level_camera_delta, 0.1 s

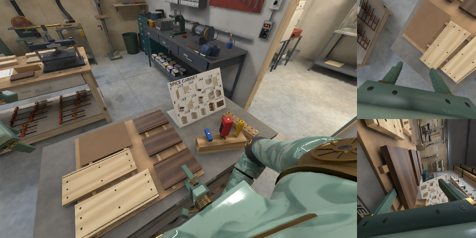R 32 617 256, -47 17 86, -9 -98 15, 110. L -482 342 249, -19 93 33, 78 34 -53, 70. Base. Head -30 45. Camera 1553, 0 71 71, 100 0 0

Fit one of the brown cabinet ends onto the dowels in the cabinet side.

R492500514500500500501 L500500501500500500500 B500500500 E501500
